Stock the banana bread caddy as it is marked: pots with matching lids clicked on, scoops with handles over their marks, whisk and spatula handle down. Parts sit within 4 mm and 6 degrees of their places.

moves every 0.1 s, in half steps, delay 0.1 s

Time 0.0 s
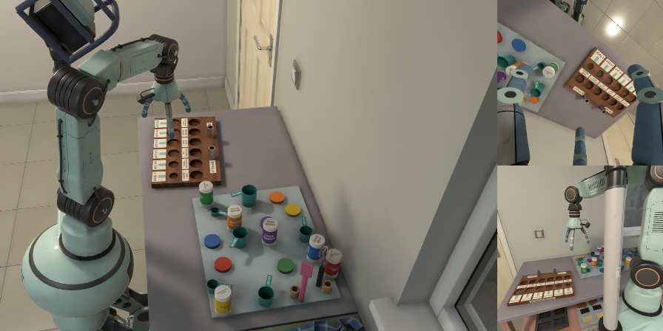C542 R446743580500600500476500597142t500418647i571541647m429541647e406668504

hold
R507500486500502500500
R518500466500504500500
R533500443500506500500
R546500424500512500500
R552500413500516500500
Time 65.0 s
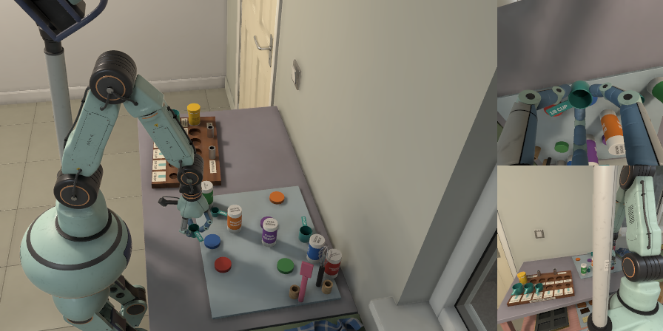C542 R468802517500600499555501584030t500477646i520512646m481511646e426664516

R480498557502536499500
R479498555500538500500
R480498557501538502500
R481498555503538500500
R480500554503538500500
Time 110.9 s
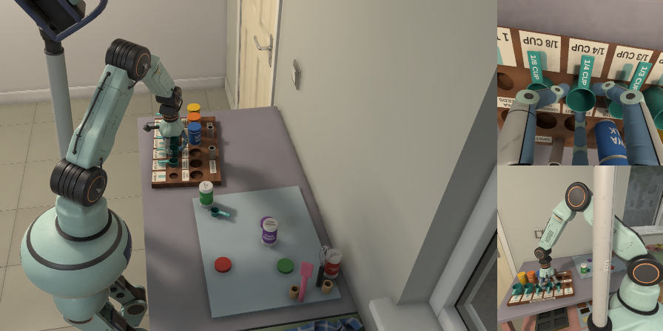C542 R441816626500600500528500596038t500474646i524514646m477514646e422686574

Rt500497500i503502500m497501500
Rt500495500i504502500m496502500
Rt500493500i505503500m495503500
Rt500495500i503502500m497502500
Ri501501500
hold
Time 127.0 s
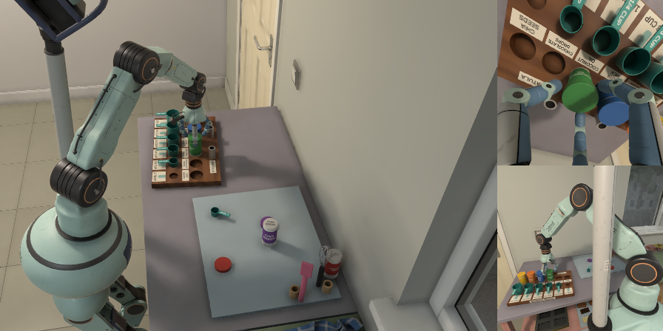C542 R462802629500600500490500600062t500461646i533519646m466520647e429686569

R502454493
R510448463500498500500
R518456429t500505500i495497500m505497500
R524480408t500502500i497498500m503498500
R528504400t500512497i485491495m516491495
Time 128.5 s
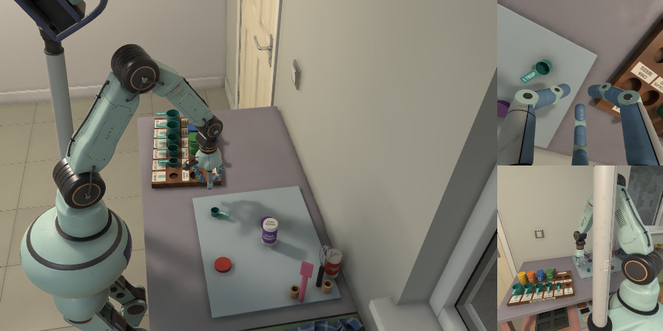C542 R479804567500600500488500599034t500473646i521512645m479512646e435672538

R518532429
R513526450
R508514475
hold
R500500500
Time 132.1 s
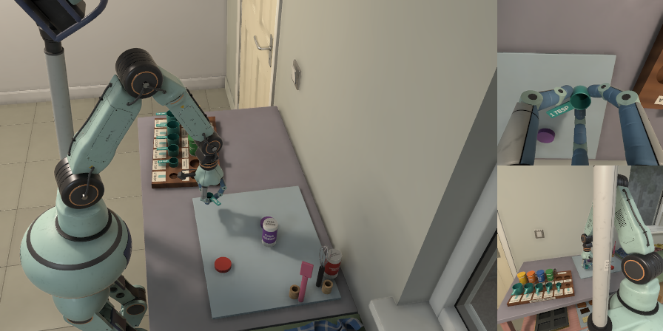C542 R479808557500600500534500594025t500480646i518510645m483510645e437673534

R482494518500538500500
R482494518500536500500
R483496520501536502500
R483498520501538502500
R483498520500538500500
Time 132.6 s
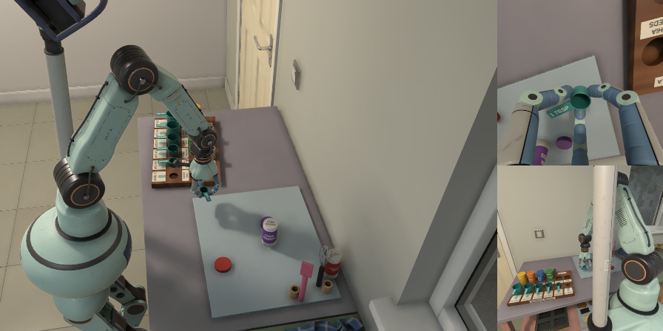C542 R474807562500600500564500577025t500480646i518510645m483510645e434671536

R483498520500538500500
R482498518500538500500
R482498518500536500500
R482500518501536502500
R483500520501538502500
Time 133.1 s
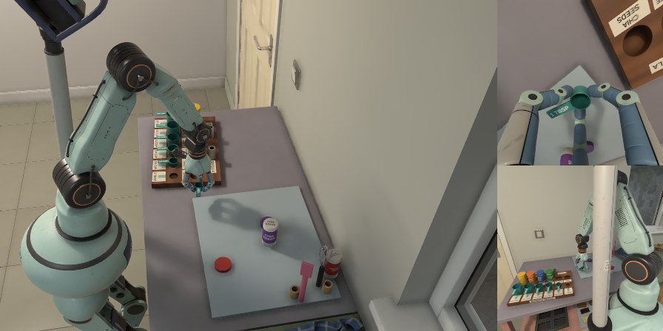C542 R469806567500600500587500550025t500480646i518510645m483510645e432671538

R483500520500538500500
R483500520500536500500
R480500520500538500500
R480500520501538502500
R483500520501538502500
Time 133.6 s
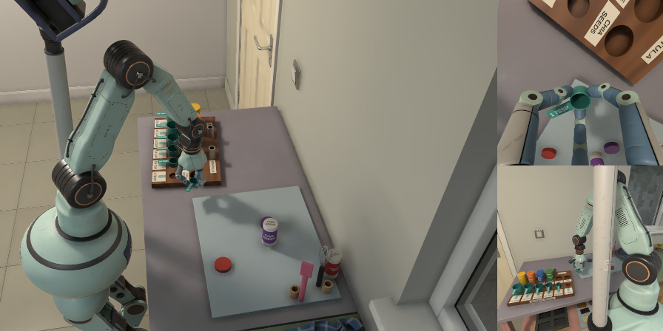C542 R464806573500600500599500516025t500480646i518510645m483510645e430670541

R483500520500538500500
R481502521500536500500
R481502521500536500500
R480502522500538500500
R480502522500538500500
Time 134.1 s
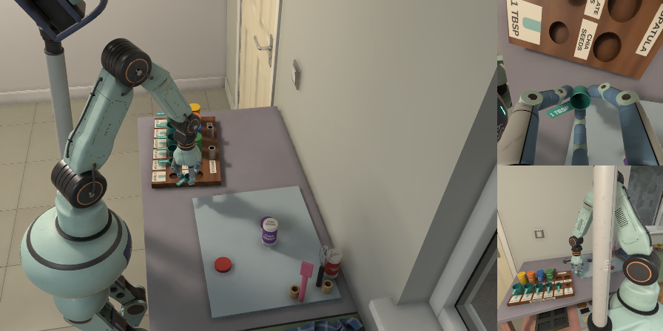C542 R459807578500600500598500481025t500480646i518510645m483510645e428670544

R478502521501538502500
R480504522501538502500
R480504522500538500500
R477504525500536500500
R475506526500538500500
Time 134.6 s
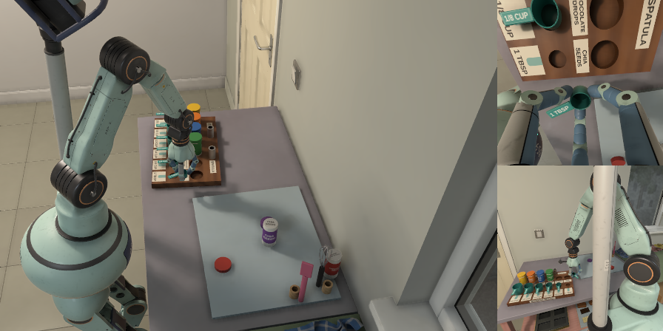C542 R454808584500600500585500448025t500480646i518510645m483510645e426671547

R477508525500538500500
R475510526502536499500
R474512528503534500500
R472516529501524502500
R475516529500514500500
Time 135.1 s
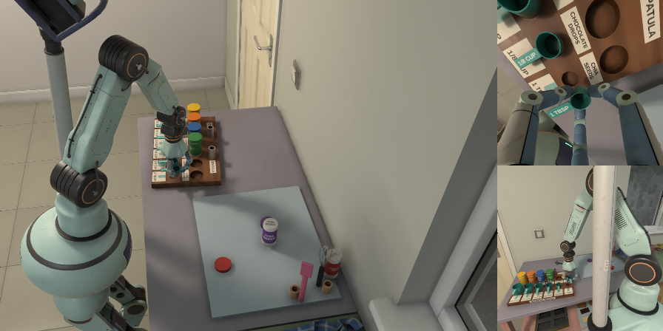C542 R447810591500600500564500423025t500480646i518510645m483510645e425672552

R484510519
hold
Ri490495496m508497497
hold
R500502500
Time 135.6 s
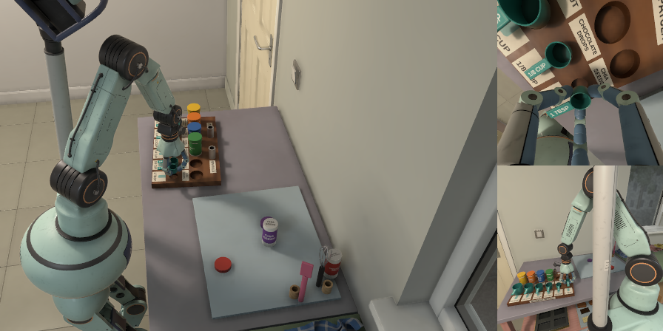C542 R444812594500600500561500421025t500480646i518511645m483510645e424674556

R501512504500504500500
R501522507500506500500
R501526504500504500500
R501524502500502500500
R500516500
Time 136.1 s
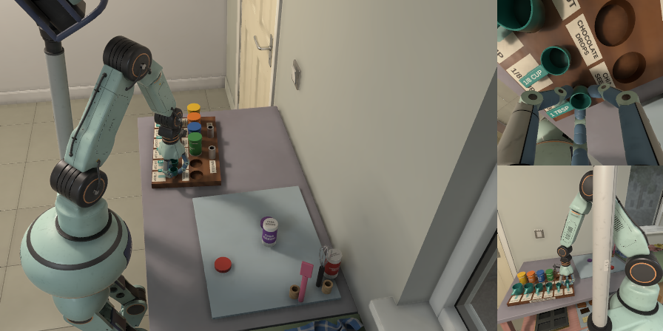C542 R444817595500600500559500419025t500480646i518511645m483510646e426676559

hold
hold
R500488500
R500476500
R499472498
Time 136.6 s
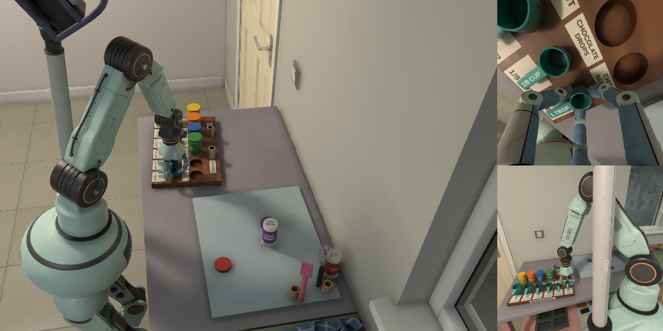C542 R444816596500600500559500419025t500480646i518511646m483510646e426677559

R499476498
R500486500
Rt501505498i489494495
hold
hold
R500512500
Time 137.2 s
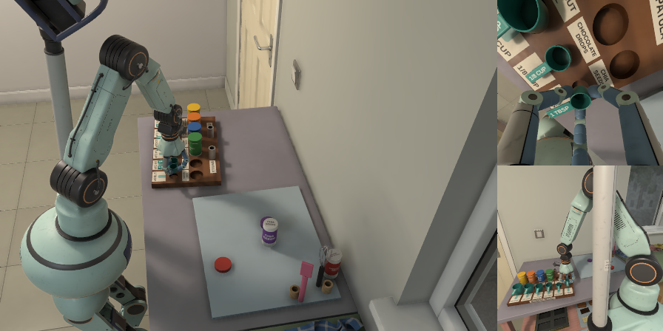C542 R444812595500600500559500419025t500480646i518511645m483510646e424674556

R500524500500498500500
R500528500
R500524500
R500514500
R500504500
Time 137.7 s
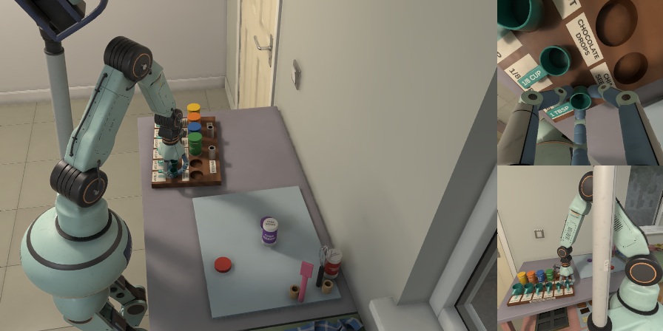C542 R444817595500600500559500419025t500480646i518511645m483510646e426677560

hold
hold
R500488500
R500476500
R500472500
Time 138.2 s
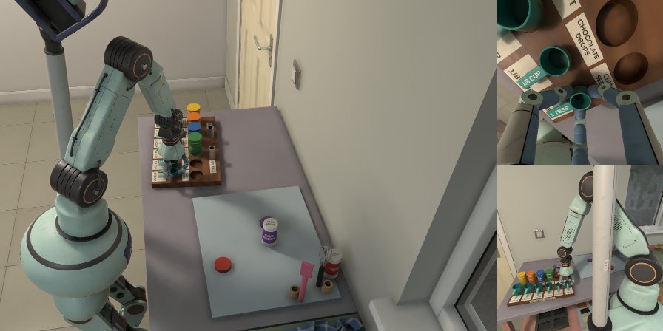C542 R444816595500600500559500419025t500480646i518511645m483510646e426677559

R500476500
R500486500
hold
hold
R500512500500496500500
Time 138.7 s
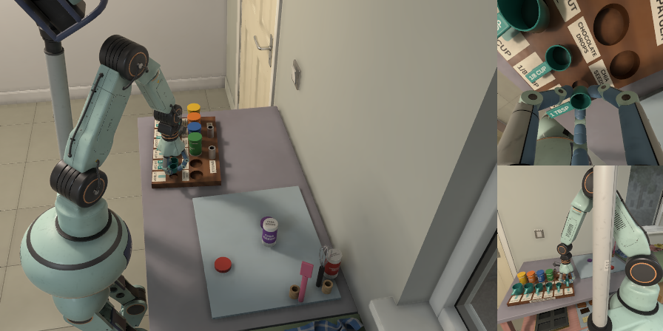C542 R444812595500600500559500419025t500480646i518511645m483510646e424674556

R500522500500494500500
R500528500
R500524500
R499516498
hold
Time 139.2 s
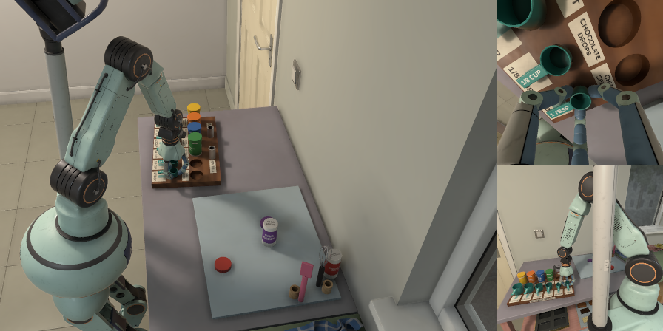C542 R444817595500600500561500421025t500480646i518511645m483510646e426677559

R500500500
hold
Ri489493494m509498496
hold
Rt500502499i494496497m504499498
Rt500501500i500501500m500499500
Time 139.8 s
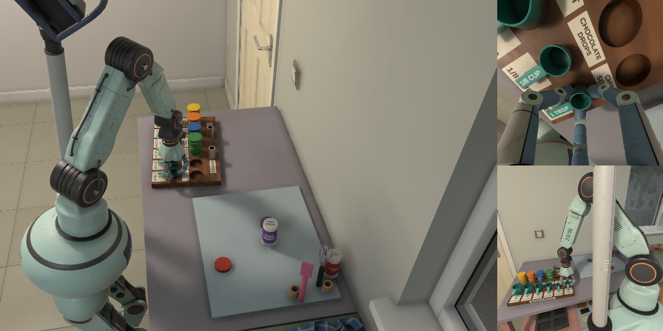C542 R444818595500600500561500421025t500480646i518510645m483510646e426678560

Rt500498500i502502500m498501500
Rt500496500i503502500m497502500
Rm497502500
Rm497502500
Rt500498500m497502500
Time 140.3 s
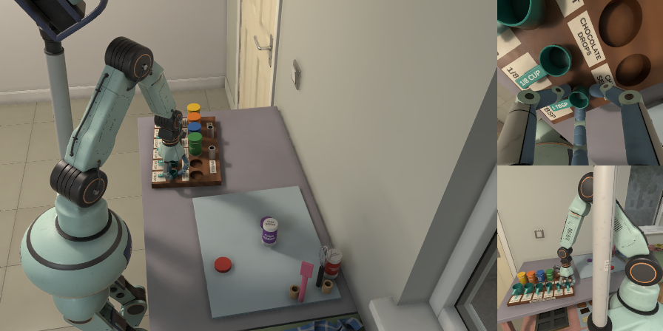C542 R444818595500600500561500421032t500476646i521513645m480512646e426678560

Ri501501501m498501501
Rt500498501i502501501m498501501
hold
hold
R500476500
R503450497
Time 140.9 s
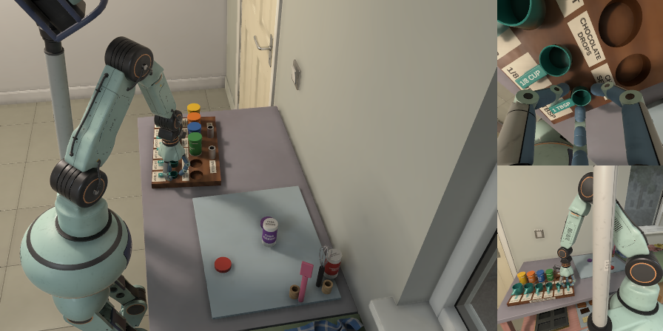C542 R444817595500600500561500421038t500473647i523514646m477513647e426678560

R520432480500496500500
R541428462499492498500t500494500i505503500m495503500
R558436445499490498500t500490500i509505500m491505500
R567450437496488498500
R572462433496486498500
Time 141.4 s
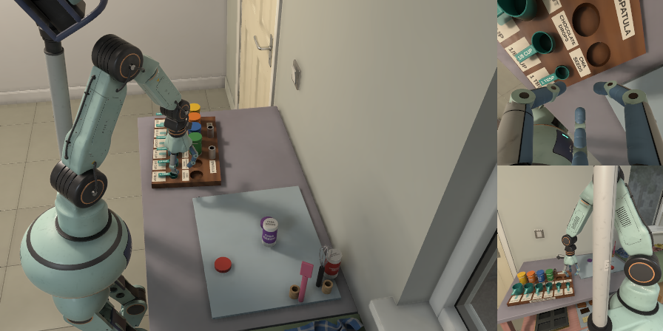C542 R454800586501600500566499425050t500466647i528517646m472516647e422669546

R574468432497486497500
R575472428497486497500
R575472428496486495500
R575474428496484495500
R575474428496484495500
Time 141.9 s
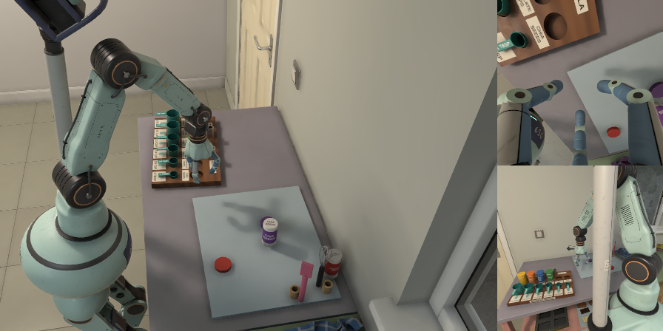C542 R473792568503600498575496434058t500463647i532519646m468518647e424666534

R574476429496484495500
R574476429496484495500
R575474428496484495500
R575474431496482495500
R575476431496482495500
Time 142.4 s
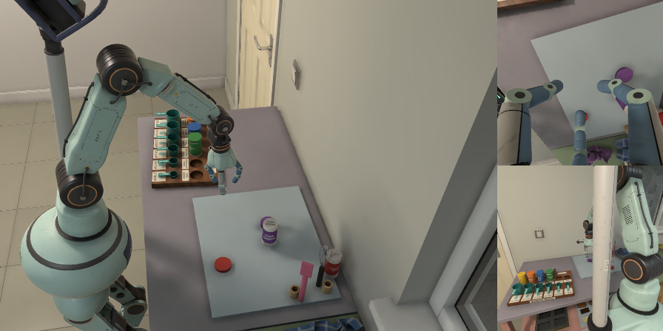C542 R494785548507600497584493447058t500463647i532519646m468518647e427666527

R574476429496484495500
R574476429496484495500
R575474428497484497500
R574476429497484497500
R574476429496484495500
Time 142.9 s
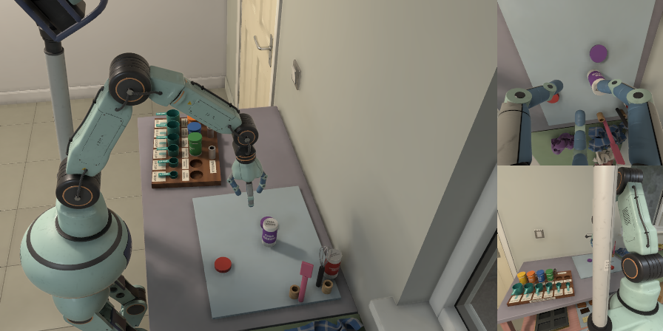C542 R514778529510599497592490461058t500463647i532519646m468518647e434668521

R574476429496484495500
R574476429496484495500
R574476429497484497500
R574476429497486497500
R574478429497488497500
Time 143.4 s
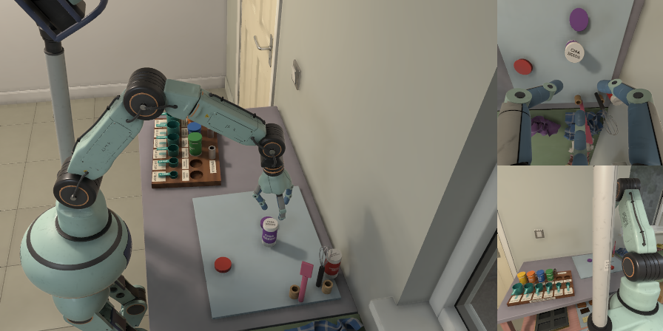C542 R534771510513599497596487476058t500463647i532519646m468518647e445675515

R574482429497488497500
R575484428499488496500
R577488427498488494500
R577498427497490497500
R572508433497494497500
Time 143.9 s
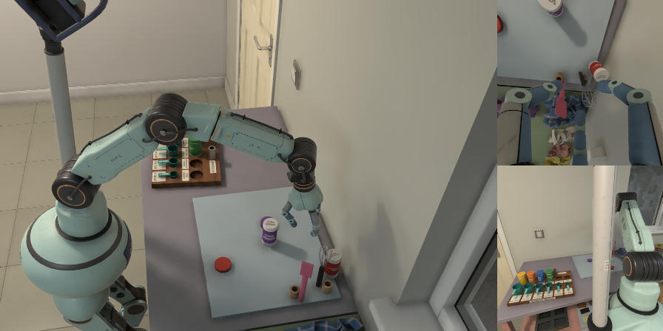C542 R555767490516599497598484487058t500463647i532519646m468518647e459687506

R558516448
R540516463
R522510479
hold
hold
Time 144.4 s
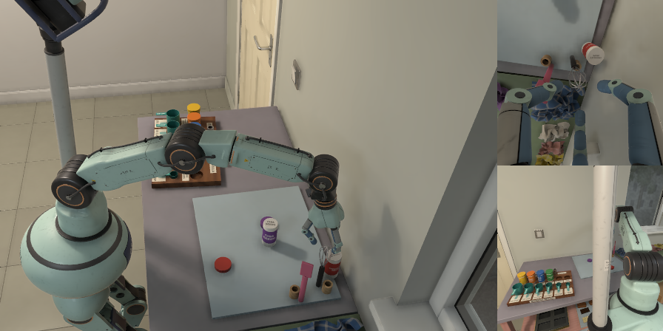C542 R566770479517599497598483489058t500463647i532519646m468518647e470705499

hold
hold
R501520502
R501542504
R503556503
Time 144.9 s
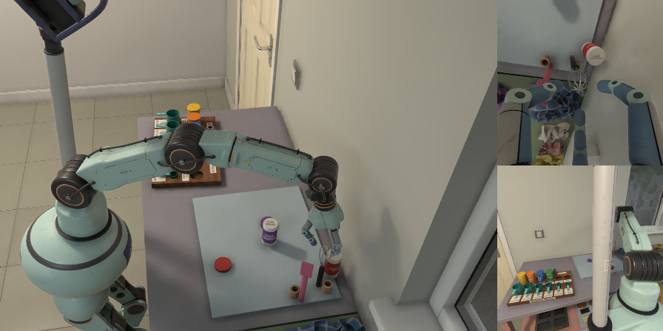C542 R566773480517598496598483489058t500463647i532519646m468518647e471705499

R501562502
R500566500
R500566500
R500558500
R500544500
